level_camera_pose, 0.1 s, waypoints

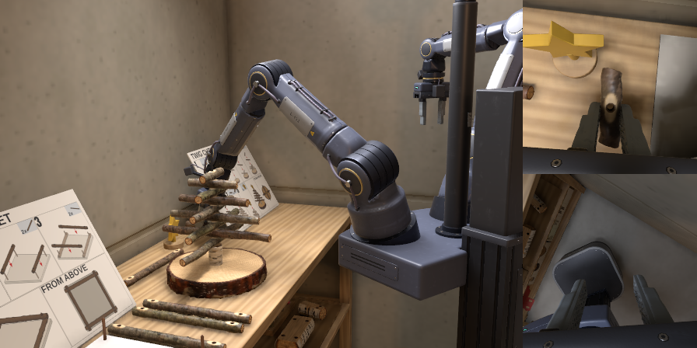R 540 194 1743, 0 100 0, 97 0 22, 50. L -192 473 1588, -33 93 12, 34 0 94, 20. Base. Camera 535, 0 20 98, 100 2 0
R635549686500600500597500522050 L452618647467593512534500594020 B500500500

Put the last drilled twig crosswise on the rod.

R635549686500600500597500523050 L459596637467593512535500594000 B500500499
